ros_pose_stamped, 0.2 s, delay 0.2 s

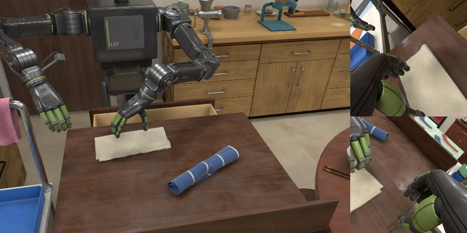R 543 -236 926, 0 18 -98, 90 43 8, 36, tips 15 21 124, 21 72 125, 4 72 126, -13 73 122, -27 75 109. L 529 -24 861, 6 -1 -100, -7 100 -1, 84, tips 15 3 124, 21 -96 125, 4 -96 126, -13 -97 122, -28 -97 106. Base. Camera 1435 -62 1496, -82 18 -54, 20 98 1
right_pose: {position: {x: 0.5426, y: -0.2360, z: 0.9260}, orientation: {x: -0.529, y: -0.843, z: -0.077, w: 0.050}}
right_gripper: {position: 0.0360}
right_thumb: {thumb_x: 0.0147, thumb_y: 0.0211, thumb_z: 0.1241}
right_index: {index_x: 0.0208, index_y: 0.0722, index_z: 0.1254}
right_middle: {middle_x: 0.0039, middle_y: 0.0720, middle_z: 0.1257}
right_ring: {ring_x: -0.0126, ring_y: 0.0727, ring_z: 0.1217}
right_little: {little_x: -0.0271, little_y: 0.0745, little_z: 0.1090}
left_pose: {position: {x: 0.5294, y: -0.0237, z: 0.8614}, orientation: {x: -0.033, y: 0.999, z: -0.005, w: 0.029}}
left_gripper: {position: 0.0836}
left_thumb: {thumb_x: 0.0146, thumb_y: 0.0025, thumb_z: 0.1240}
left_index: {index_x: 0.0212, index_y: -0.0963, index_z: 0.1252}
left_middle: {middle_x: 0.0037, middle_y: -0.0959, middle_z: 0.1256}
left_ring: {ring_x: -0.0126, ring_y: -0.0968, ring_z: 0.1216}
left_little: {little_x: -0.0278, little_y: -0.0972, little_z: 0.1060}
base: {forward: 0.0000, left: 0.0000, turn_left: 0.000}

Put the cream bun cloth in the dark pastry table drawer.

right_pose: {position: {x: 0.5426, y: -0.2361, z: 0.9263}, orientation: {x: -0.529, y: -0.843, z: -0.077, w: 0.050}}
right_gripper: {position: 0.0362}
right_thumb: {thumb_x: 0.0148, thumb_y: 0.0210, thumb_z: 0.1242}
right_middle: {middle_x: 0.0040, middle_y: 0.0721, middle_z: 0.1257}
right_little: {little_x: -0.0272, little_y: 0.0747, little_z: 0.1090}
left_pose: {position: {x: 0.5281, y: -0.0247, z: 0.8550}, orientation: {x: -0.033, y: 0.999, z: -0.005, w: 0.029}}
left_gripper: {position: 0.0835}
left_thumb: {thumb_x: 0.0146, thumb_y: 0.0024, thumb_z: 0.1240}
left_index: {index_x: 0.0211, index_y: -0.0965, index_z: 0.1252}
left_middle: {middle_x: 0.0037, middle_y: -0.0961, middle_z: 0.1256}
left_ring: {ring_x: -0.0126, ring_y: -0.0970, ring_z: 0.1215}
left_little: {little_x: -0.0277, little_y: -0.0976, little_z: 0.1061}
base: {forward: 0.0000, left: 0.0001, turn_left: 0.000}
